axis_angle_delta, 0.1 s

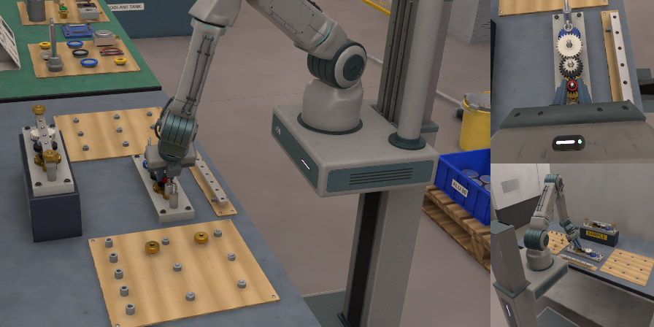R 481 3 55, 2 -58 -82, -100 -5 1, 19. Base. Camera 768 1485 870, -28 -84 -46, -96 29 5

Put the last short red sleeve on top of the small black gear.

position: 0.0 -0.1 0.0; gripper: 3.6
base: 0.0 0.0 0.0
